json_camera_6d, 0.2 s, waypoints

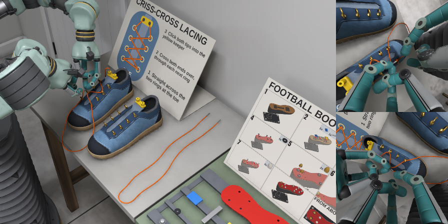R -291 -82 1316, 36 29 89, -57 82 -4, 18, tips 0 24 115, 11 6 147, -12 7 146. L -270 -87 1353, -4 95 30, -65 21 -74, 11, tips 0 -28 100, 4 -3 145, -6 -4 145. Base. Camera 1000, 0 -72 -70
{"right": {"position": [-0.291, -0.082, 1.316], "rotation": [0.740, 0.493, -0.458, -0.571, 0.820, -0.039], "gripper": 0.018, "thumb": [0.000, 0.024, 0.115], "index": [0.011, 0.006, 0.147], "middle": [-0.012, 0.007, 0.146]}, "left": {"position": [-0.270, -0.087, 1.353], "rotation": [0.763, 0.225, -0.606, -0.646, 0.207, -0.735], "gripper": 0.011, "thumb": [0.000, -0.028, 0.100], "index": [0.004, -0.003, 0.145], "middle": [-0.006, -0.004, 0.145]}, "base": [0.000, 0.000, 0.000]}

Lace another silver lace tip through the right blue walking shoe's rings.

{"right": {"position": [-0.290, -0.082, 1.319], "rotation": [0.745, 0.497, -0.444, -0.571, 0.820, -0.040], "gripper": 0.018, "thumb": [0.000, 0.024, 0.115], "index": [0.011, 0.007, 0.147], "middle": [-0.012, 0.007, 0.146]}, "left": {"position": [-0.270, -0.087, 1.353], "rotation": [0.763, 0.224, -0.607, -0.646, 0.207, -0.735], "gripper": 0.017, "thumb": [0.000, -0.028, 0.100], "index": [-0.010, -0.001, 0.136], "middle": [0.010, 0.000, 0.135]}, "base": [0.000, 0.000, 0.000]}
